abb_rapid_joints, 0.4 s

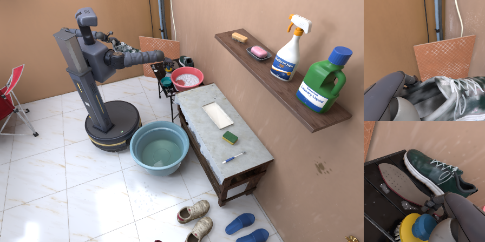R joints 78 31 -110 72 43 -61 95, 664 -253 546, 0 -5 -100, 86 -51 3, 70, tips 15 4 124, 23 89 125, 6 89 125, -10 40 66, -22 39 59. L joints 74 68 -85 135 37 -68 111, 485 196 732, 20 -42 -89, -91 -42 0, 67, tips 14 -8 125, 20 -90 127, 3 -90 126, -13 -89 122, -27 -87 110. Torso joints 453. Base. Camera -865 -1318 1847, 56 34 -76, 51 -86 -1
T_ROB_R: MoveAbsJ [77.7,30.9,-109.6,72.2,43.1,-60.8,95.3], vmax, fine, tool0;
T_ROB_R: g_MoveTo 70.1;
T_ROB_R: Set_thumb [15.0,4.0,124.1];
T_ROB_R: Set_index [23.2,89.1,125.1];
T_ROB_R: Set_middle [6.3,89.1,125.3];
T_ROB_R: Set_ring [-9.9,40.3,65.5];
T_ROB_R: Set_little [-21.6,39.1,59.1];
T_ROB_L: MoveAbsJ [74.4,67.8,-85.2,135.0,37.3,-67.7,111.3], vmax, fine, tool0;
T_ROB_L: g_MoveTo 67.0;
T_ROB_L: Set_thumb [14.3,-7.9,124.9];
T_ROB_L: Set_index [20.4,-90.0,126.6];
T_ROB_L: Set_middle [3.5,-89.8,125.7];
T_ROB_L: Set_ring [-12.6,-88.9,121.7];
T_ROB_L: Set_little [-27.4,-87.5,109.8];
Set_torso [453.0];
Set_base [0.0,0.0,0.0];

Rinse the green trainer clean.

T_ROB_R: MoveAbsJ [85.9,35.5,-108.6,81.2,48.1,-67.2,92.2], vmax, fine, tool0;
T_ROB_R: Set_thumb [15.1,3.7,124.0];
T_ROB_R: Set_index [23.1,88.8,125.5];
T_ROB_R: Set_middle [6.2,89.6,125.3];
T_ROB_R: Set_ring [-9.9,40.2,65.7];
T_ROB_R: Set_little [-21.4,39.1,59.3];
T_ROB_L: MoveAbsJ [74.4,68.0,-85.1,135.2,37.2,-67.5,111.5], vmax, fine, tool0;
T_ROB_L: g_MoveTo 52.0;
T_ROB_L: Set_thumb [17.3,-47.9,116.9];
T_ROB_L: Set_index [21.0,-70.0,126.3];
T_ROB_L: Set_middle [3.2,-77.4,124.6];
T_ROB_L: Set_ring [-11.6,-79.9,121.7];
T_ROB_L: Set_little [-27.6,-88.5,109.8];
